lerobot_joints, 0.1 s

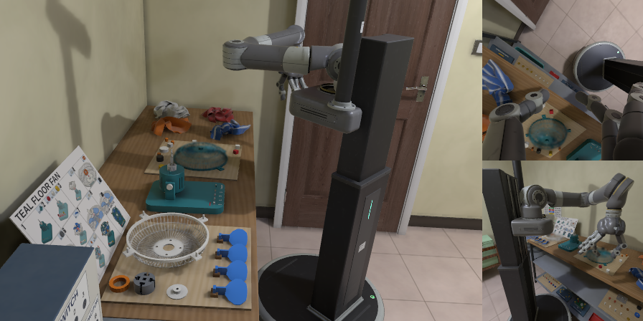R joints -40 92 -95 129 49 117 62, 422 -176 264, -1 0 -100, -98 19 1, 48, tips 0 -37 176, 30 123 159, 0 34 178, -30 123 159. Torso joints 909. Base. Camera -748 1331 805, 63 -65 -42, -70 -71 6
{"j1.pos": -39.7, "j2.pos": 92.1, "j3.pos": -94.9, "j4.pos": 129.2, "j5.pos": 48.8, "j6.pos": 116.5, "j7.pos": 62.2, "grip.pos": 32, "thumb_x.pos": 0.0, "thumb_y.pos": -36.9, "thumb_z.pos": 175.7, "index_x.pos": 30.3, "index_y.pos": 122.8, "index_z.pos": 158.8, "middle_x.pos": 0.0, "middle_y.pos": 34.5, "middle_z.pos": 177.6, "ring_x.pos": -30.3, "ring_y.pos": 122.8, "ring_z.pos": 158.8, "t1.pos": 909.4, "forward.pos": 0.0, "left.pos": 0.0, "turn_left.pos": 0.0}

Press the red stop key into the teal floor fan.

{"j1.pos": -46.5, "j2.pos": 97.3, "j3.pos": -91.7, "j4.pos": 129.2, "j5.pos": 53.8, "j6.pos": 118.7, "j7.pos": 65.7, "grip.pos": 32, "thumb_x.pos": 0.0, "thumb_y.pos": -37.2, "thumb_z.pos": 175.9, "index_x.pos": 30.3, "index_y.pos": 125.5, "index_z.pos": 156.8, "middle_x.pos": 0.0, "middle_y.pos": 34.6, "middle_z.pos": 177.6, "ring_x.pos": -30.3, "ring_y.pos": 125.6, "ring_z.pos": 156.8, "t1.pos": 908.1, "forward.pos": 0.1, "left.pos": 0.0, "turn_left.pos": 0.0}
